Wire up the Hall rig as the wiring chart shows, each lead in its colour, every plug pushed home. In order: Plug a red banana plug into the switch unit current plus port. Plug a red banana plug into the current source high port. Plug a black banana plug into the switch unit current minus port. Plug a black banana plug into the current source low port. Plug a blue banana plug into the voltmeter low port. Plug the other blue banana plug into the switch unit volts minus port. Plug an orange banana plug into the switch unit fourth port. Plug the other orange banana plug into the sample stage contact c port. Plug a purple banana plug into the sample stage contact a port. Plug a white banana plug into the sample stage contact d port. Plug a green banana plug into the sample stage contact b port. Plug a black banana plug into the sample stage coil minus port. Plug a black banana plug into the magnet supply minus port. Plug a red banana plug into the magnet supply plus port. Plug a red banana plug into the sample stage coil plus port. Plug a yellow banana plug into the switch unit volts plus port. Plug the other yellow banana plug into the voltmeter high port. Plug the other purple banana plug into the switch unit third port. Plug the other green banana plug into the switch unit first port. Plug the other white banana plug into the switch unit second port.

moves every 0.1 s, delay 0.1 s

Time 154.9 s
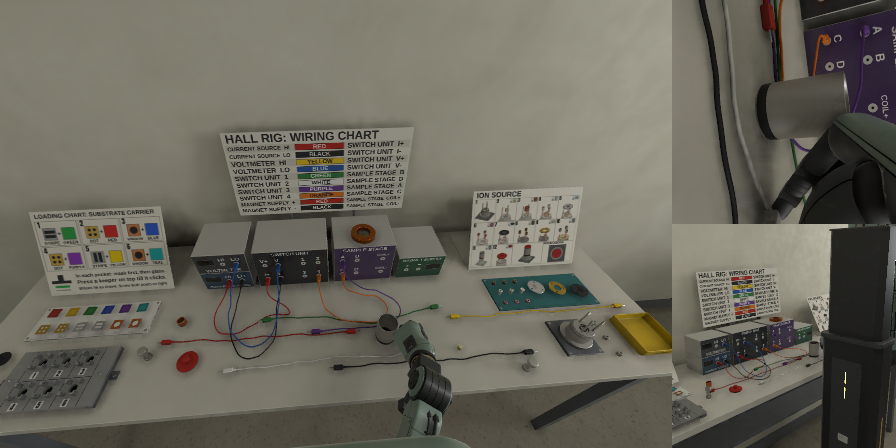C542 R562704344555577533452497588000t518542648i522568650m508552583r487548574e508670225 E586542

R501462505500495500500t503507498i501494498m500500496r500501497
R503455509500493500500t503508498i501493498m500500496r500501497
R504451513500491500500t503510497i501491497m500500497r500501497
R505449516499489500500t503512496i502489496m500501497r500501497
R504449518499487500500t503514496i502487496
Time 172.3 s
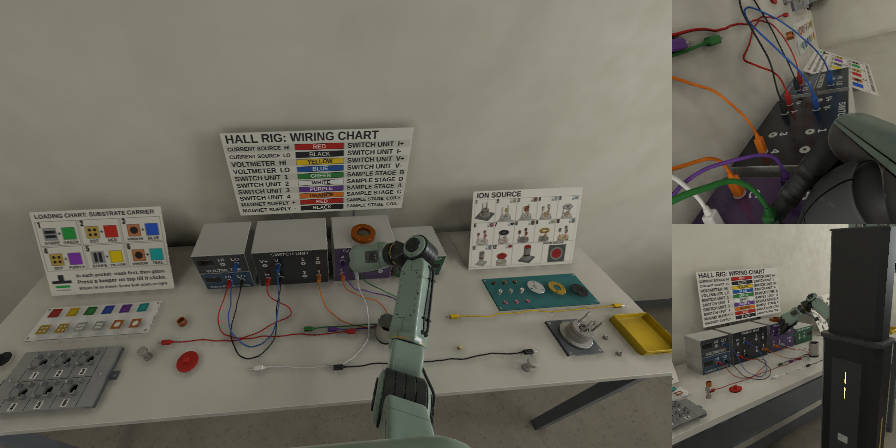C542 R518679400491578562401496489000t519544648i522569651m508554577r487551568e530649291 E586542

R501501506t506537482i508462480m500500499
R501501507
R500501508
R500501509
R501501508
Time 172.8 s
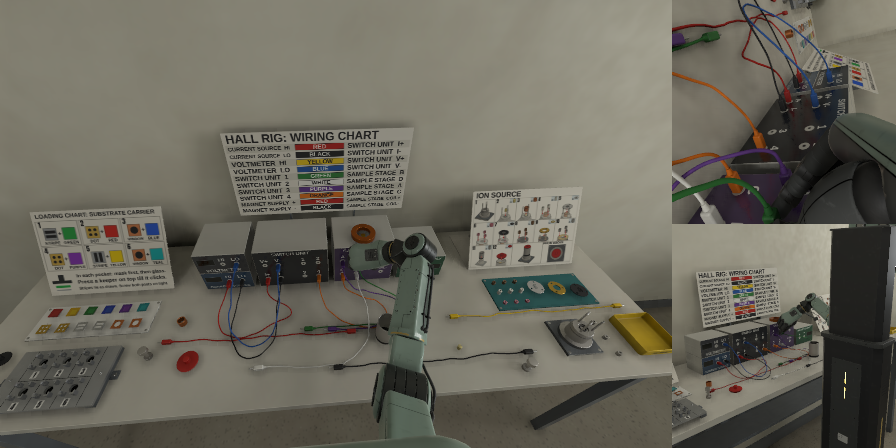C542 R518679402490578562401496489000t520545648i522569651m508554576r487552567e530648293 E586542

R501500507
hold
hold
R501500503500500500500t502519493i503479492
R500500500t499500500i500499500
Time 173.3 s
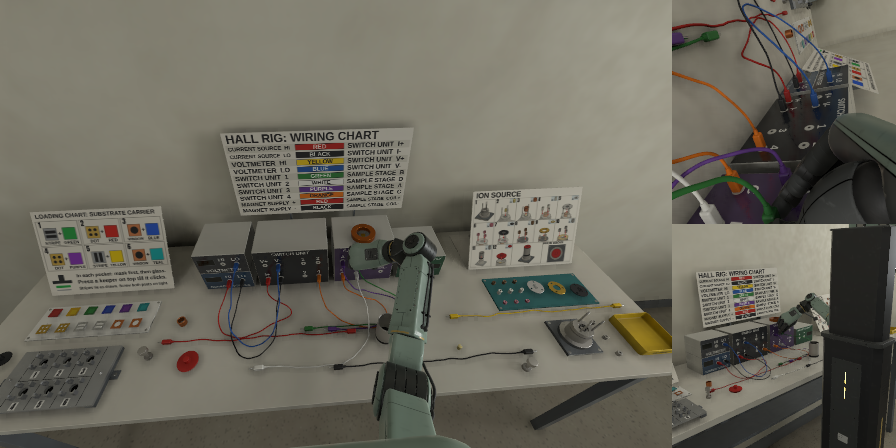C542 R518679402490578561401496489000t520545648i522569651m508554576r487552567e530647294 E586542

R500500500t500499500i501500500
R500498499i500501500
R501490494t501500499
R501481488499501500500i500500499
R500479478497504500500t500496500i499504499m500500501r500500501
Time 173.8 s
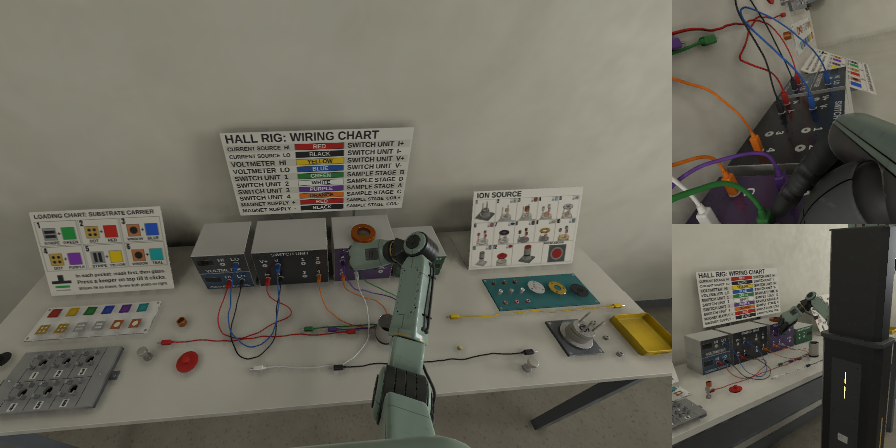C542 R518676399491578561401496489001t520543648i521571651m508554576r487552567e530648291 E586542

R499483470495507500500t500493501i499507500m500500502r500498505
R499492469492510500500i499505500m500499508r500499506
R498500472490512500500t500497501m500499505r500499506
R497504476489514500500m500499508r500499506
R497505478488514501500m500500506r500498505
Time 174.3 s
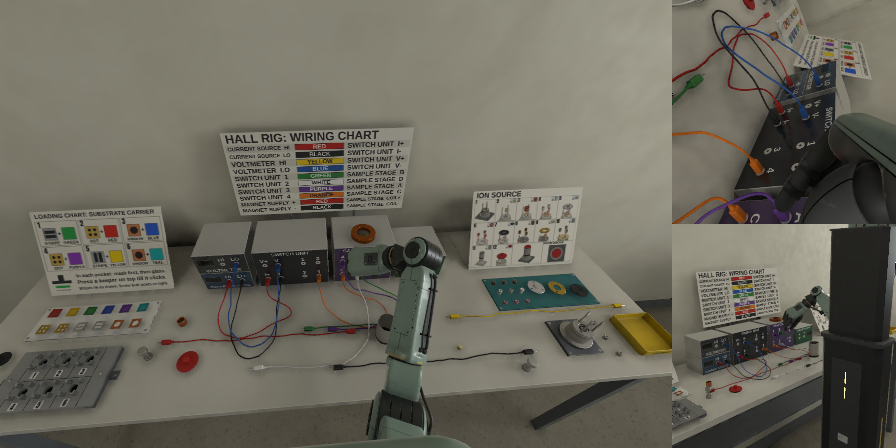C542 R518671384501586552400496508010t520536649i521577650m508553582r487550575e527655283 E586542

R497506480489514501500m500500506r500499504
R498506481489514502500r500499502
R498506481489514503500
R498505482490514503500
R498505483490513503500
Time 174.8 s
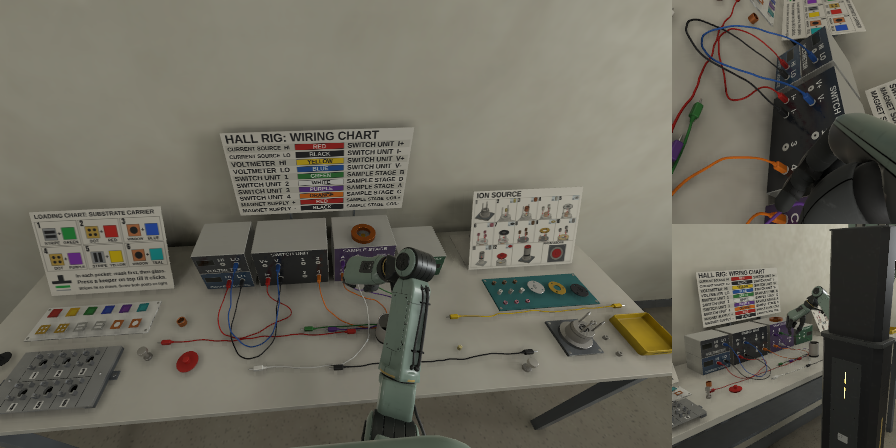C542 R517674371509595529407497537010t520536649i521577650m508552589r487548580e523660274 E586542

R499505483490513504500
R499505483490514505500
R499506483490514505500
R499505483491514506500
R500505483491514506500
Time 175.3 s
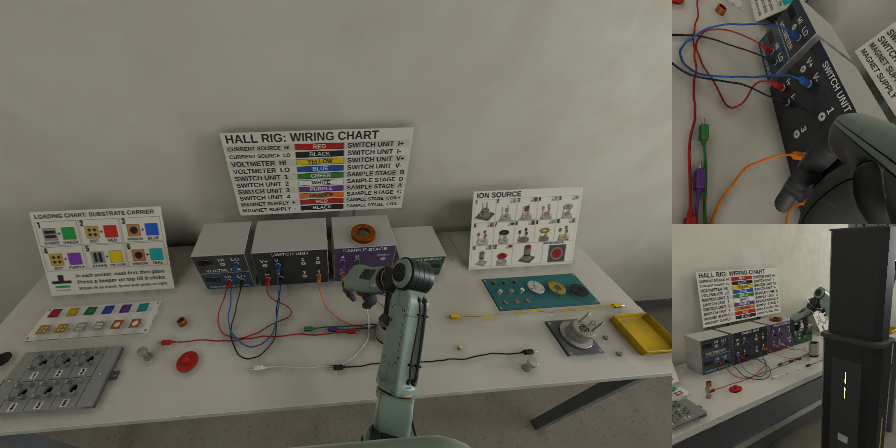C542 R516678361505599509421498561010t520536649i521577650m508552589r487548580e522662269 E586542

R500505483491514506500
R500505482492514507500
R500505482492514508500
R500504482493514508500
R501504481493514508500
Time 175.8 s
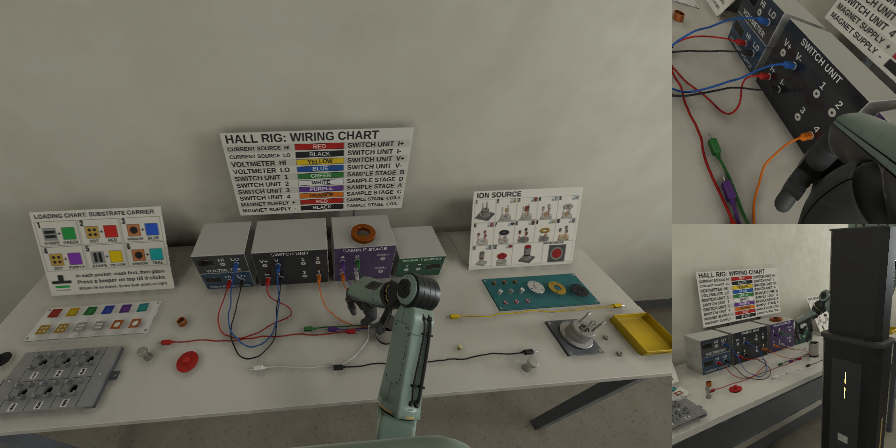C542 R516680352493600495438499579010t520536649i521577650m508552589r487548580e521665263 E586542

R501504481493514509500
R500504481494514509500
R500504480495514509500
R500504479495514509500
R501505478495514510500
